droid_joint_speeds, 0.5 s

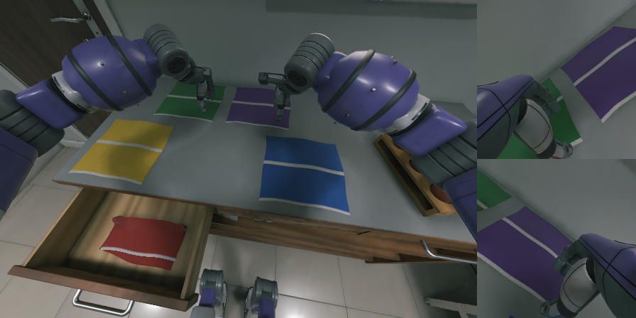R joints 101 28 -70 94 41 -82 59, 618 -60 882, 0 0 -100, 100 2 0, 52, tips 15 13 125, 21 80 126, 4 81 125, -13 80 122. L joints 100 45 -67 96 51 -70 44, 623 181 883, 0 0 -100, -100 10 0, 52, tips 15 -14 124, 21 -80 125, 4 -81 125, -13 -81 122. Torso joints 359. Base. Head 8 56. Camera 177 10 1226, 55 8 -83, 14 -99 0

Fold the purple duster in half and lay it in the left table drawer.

[0.08, -0.15, -0.01, -0.64, 0.10, 0.34, -0.34, 0.48, 0.000, 0.002, 0.000, 0.000, -0.001, 0.000, 0.000, -0.002, -0.002, 0.000, 0.000, 0.000, 0.11, -0.52, -0.03, -0.73, -0.05, 0.12, -0.19, 0.48, -0.001, -0.001, 0.000, 0.000, 0.002, 0.000, 0.000, 0.000, 0.000, 0.000, 0.000, 0.000, 0.000, 0.000, 0.000, 0.000, 0.00, 0.00]
